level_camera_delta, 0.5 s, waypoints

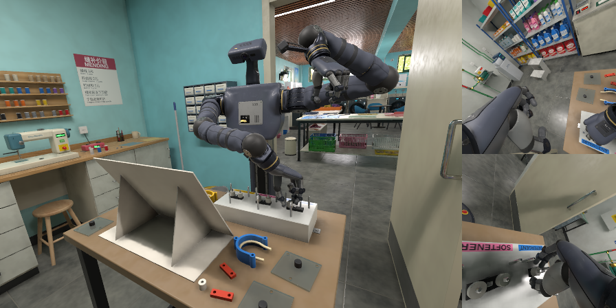R 167 330 629, 6 98 -20, 94 1 33, 25, tips 15 27 125, 24 67 126, 6 67 125, -10 42 64, -22 40 58. L 261 31 608, -1 100 0, -22 0 98, 29, tips 16 -16 107, 16 -77 108, 6 -44 74, -10 -40 66, -21 -39 59. Base. Camera 415, -2 25 97, 100 7 0

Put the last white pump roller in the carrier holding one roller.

R496390568522500508509t500495500i500505500m500505500r500499502l501499502 L500500500500500500501t501500500i499500500m500500500r500499499l500500500 B500500500
